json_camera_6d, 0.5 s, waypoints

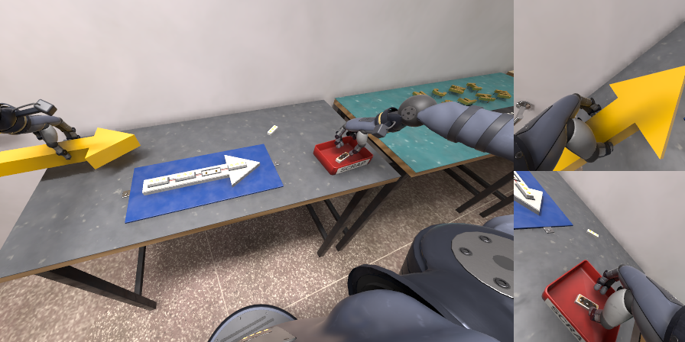R 301 -77 661, -2 64 77, -59 -63 50, 31, tips 15 24 124, 24 70 125, 6 70 125, -10 40 66, -22 39 59. L -563 -70 591, 0 66 75, 27 72 -64, 49, tips 16 -13 125, 24 -78 125, 6 -78 126, -10 -43 56, -22 -42 51. Camera 496, 0 -66 -75
{"right": {"position": [0.301, -0.077, 0.661], "rotation": [-0.806, 0.447, -0.389, -0.592, -0.629, 0.504], "gripper": 0.031, "thumb": [0.015, 0.024, 0.124], "index": [0.024, 0.070, 0.125], "middle": [0.006, 0.070, 0.125], "ring": [-0.010, 0.040, 0.066], "little": [-0.022, 0.039, 0.059]}, "left": {"position": [-0.563, -0.070, 0.591], "rotation": [0.963, -0.200, 0.180, 0.269, 0.720, -0.639], "gripper": 0.049, "thumb": [0.016, -0.013, 0.125], "index": [0.024, -0.078, 0.125], "middle": [0.006, -0.078, 0.126], "ring": [-0.010, -0.043, 0.056], "little": [-0.022, -0.042, 0.051]}}

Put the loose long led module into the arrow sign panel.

{"right": {"position": [0.222, -0.142, 0.671], "rotation": [-0.720, 0.522, -0.456, -0.693, -0.566, 0.446], "gripper": 0.032, "thumb": [0.015, 0.023, 0.124], "index": [0.024, 0.070, 0.125], "middle": [0.006, 0.070, 0.125], "ring": [-0.010, 0.040, 0.066], "little": [-0.021, 0.039, 0.059]}, "left": {"position": [-0.563, -0.071, 0.590], "rotation": [0.963, -0.200, 0.180, 0.269, 0.720, -0.639], "gripper": 0.035, "thumb": [0.020, -0.057, 0.111], "index": [0.021, -0.055, 0.120], "middle": [0.005, -0.057, 0.119], "ring": [-0.011, -0.043, 0.056], "little": [-0.021, -0.041, 0.051]}}
